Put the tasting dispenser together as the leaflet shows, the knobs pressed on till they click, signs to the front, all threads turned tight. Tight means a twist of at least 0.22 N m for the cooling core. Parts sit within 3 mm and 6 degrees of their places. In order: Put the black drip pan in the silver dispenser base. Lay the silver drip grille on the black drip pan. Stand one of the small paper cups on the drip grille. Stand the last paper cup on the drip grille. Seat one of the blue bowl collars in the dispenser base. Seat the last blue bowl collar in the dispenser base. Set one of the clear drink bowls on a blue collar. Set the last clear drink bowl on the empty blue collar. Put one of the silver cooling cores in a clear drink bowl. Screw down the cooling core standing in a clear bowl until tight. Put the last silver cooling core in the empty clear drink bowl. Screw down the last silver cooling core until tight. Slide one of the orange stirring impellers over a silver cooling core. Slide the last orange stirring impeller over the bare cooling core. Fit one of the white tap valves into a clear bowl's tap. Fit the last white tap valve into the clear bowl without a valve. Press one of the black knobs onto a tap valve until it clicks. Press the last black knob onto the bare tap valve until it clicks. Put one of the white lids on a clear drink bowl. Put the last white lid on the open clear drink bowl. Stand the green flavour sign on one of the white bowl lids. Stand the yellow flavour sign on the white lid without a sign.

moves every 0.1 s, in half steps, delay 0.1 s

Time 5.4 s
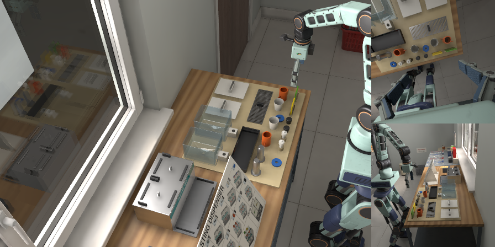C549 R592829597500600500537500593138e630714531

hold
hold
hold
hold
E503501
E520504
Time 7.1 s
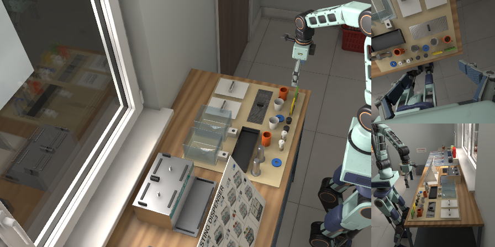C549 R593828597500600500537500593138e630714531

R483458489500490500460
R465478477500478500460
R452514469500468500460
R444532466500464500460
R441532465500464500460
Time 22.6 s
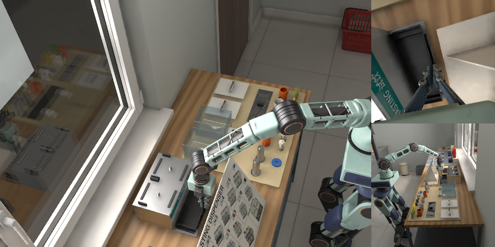C549 R484887478500600500593499464003e560775488

hold
R502502499501500497512
hold
R500500500500500500500
hold
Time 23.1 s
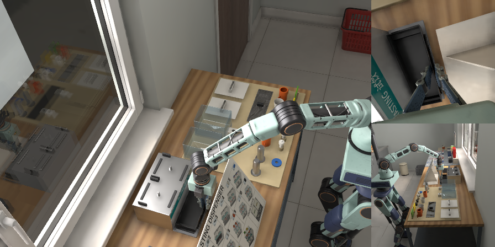C549 R485887478501600500593499464017e560775488

hold
R498500501
hold
hold
R500482500
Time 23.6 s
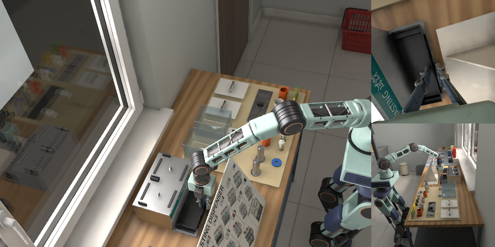C549 R484887478501600500593499464018e560775488

R500464500
R500444500
R500432500
R500414500
R502400499
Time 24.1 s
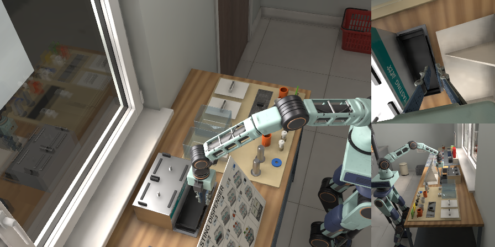C549 R484876478500600500593500464018e563768488

R502396499
R500392500
R498392501
R500392500
R502396506
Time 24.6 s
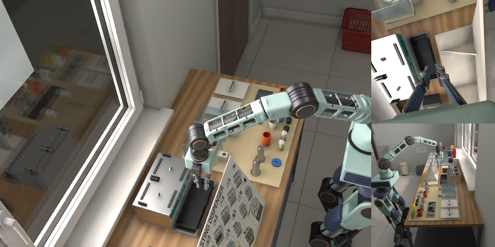C549 R485847478500600500593500464018e569755489

R508402514502496499500
R523430543500486500500
R538460571499476498500
R544496586499472498500
R545522590500472500500e534452549
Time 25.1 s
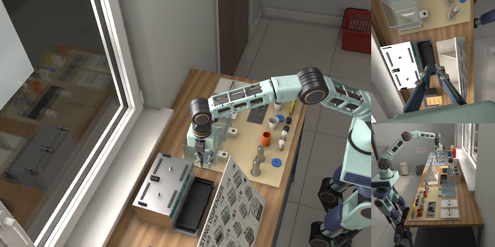C549 R490825487500600500597500474018e576743495

R547534589500472500500
R550532590502470499500
R547532589502470499500
R547532589499472498500
R548534591499470498500
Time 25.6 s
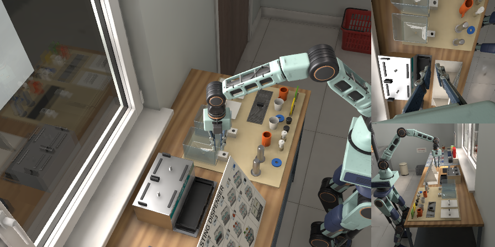C549 R503833511499600500600501502018e585733507

R548534591500470500500
R548532591502472499500
R548532591502472499500
R547532589500470500500
R547532589500470500500
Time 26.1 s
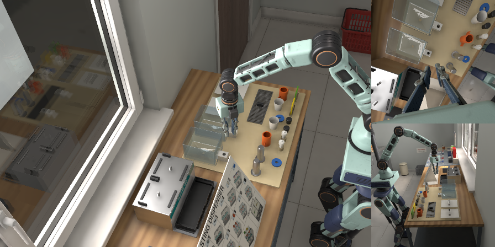C549 R516842537500600500596500529018e590729519

R547534589500472500500
R547534589502472499500
R548534591502470499500
R545532590500470500500
R547534589500472500500
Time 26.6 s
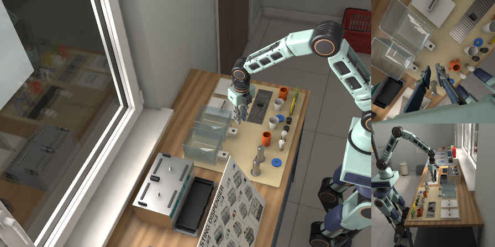C549 R529852561499600500584500555018e593730532

R548534591502470499500
R547532589502470499500
R547532589500472500500
R548534591500472500500
R548534591500470500500
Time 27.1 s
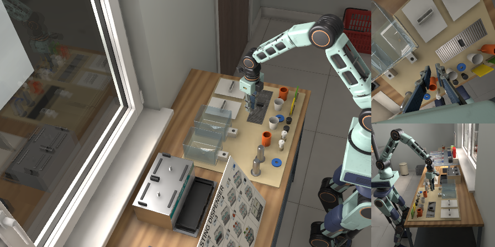C549 R542861586500600500565500576018e596734547

R545532590502470499500
R547534589502472499500
R541542578501474502500
R533548564501478502500
R521548539502488499500
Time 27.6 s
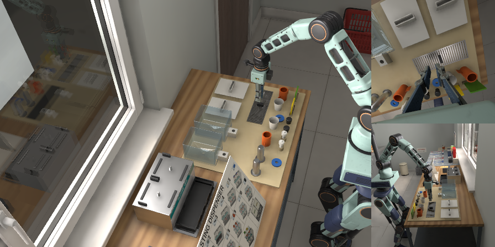C549 R555871610500600500542501591018e601743564

R507540512502496499500
R501522502
hold
hold
hold
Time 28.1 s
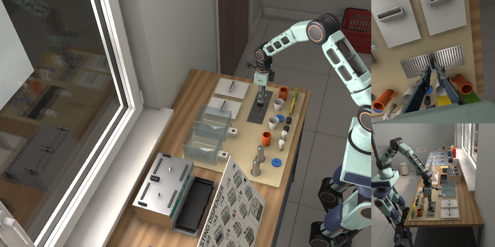C549 R558879616500600500537500593018e601749569

hold
hold
hold
R498522501500500500514
R496544501
R496544501
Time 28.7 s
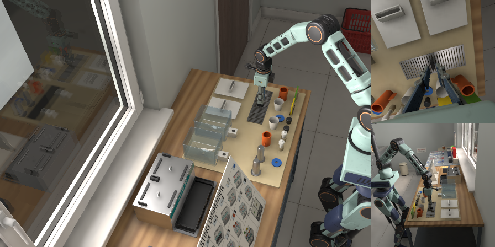C549 R558882615500600500537500593025e600750569

R498530501
R500516500
hold
hold
hold
hold
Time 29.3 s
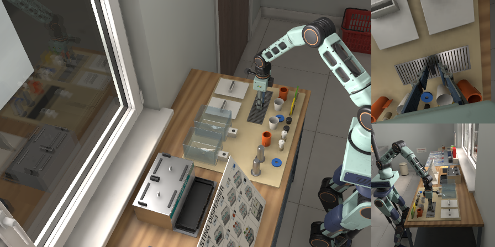C549 R557888616500600500537500593032e598755571

R500500500500500500468
hold
hold
hold
hold
hold
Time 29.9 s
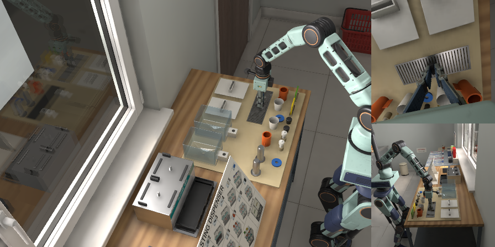C549 R557888616500600500537500593011e598754571

hold
hold
R500478500
R500454500
R498428501
R497412499
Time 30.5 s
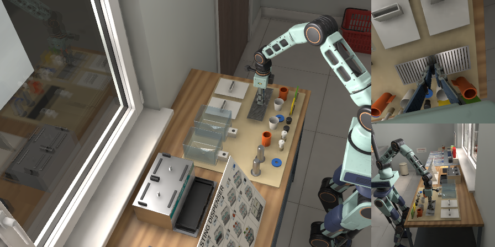C549 R557881616500600500537500593011e599751570

R495404491
R488406479
R472426455
R456448431
R449472419
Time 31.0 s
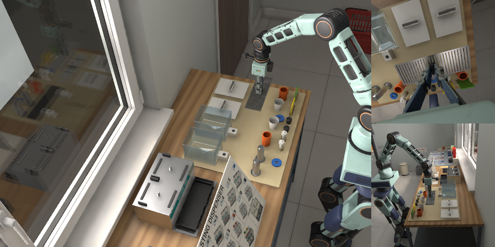C549 R553858609499600501537500593011e604738560

R445488414e484486465
R447496413e481492469
R447496413
R444496410
R445496412498498501500
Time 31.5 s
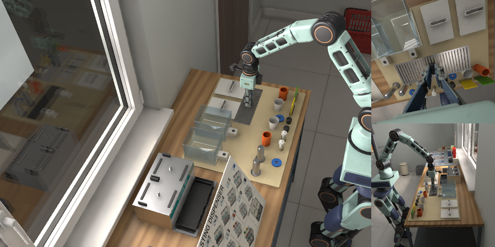C549 R538855584500600501537499593011e599734549

R448496415
R446496411
R447498413
R449498417
R459496432
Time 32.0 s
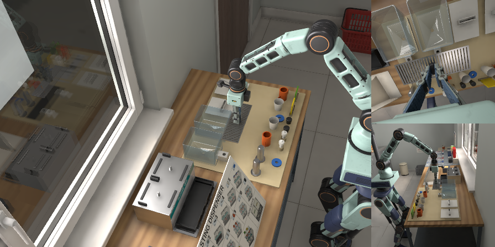C549 R523855561500600500536500593011e591734539

R470496451
R484498476
hold
hold
hold
